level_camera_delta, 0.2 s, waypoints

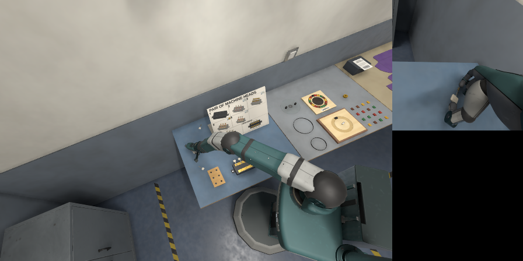R -187 1208 503, 2 100 3, -81 0 59, 28, tips 17 16 107, 16 76 108, 6 44 74. Base. Camera 1205, -12 87 49, 99 13 0

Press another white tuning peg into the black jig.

R500500500500500500494t500505499i500495500m500500500 B500500500
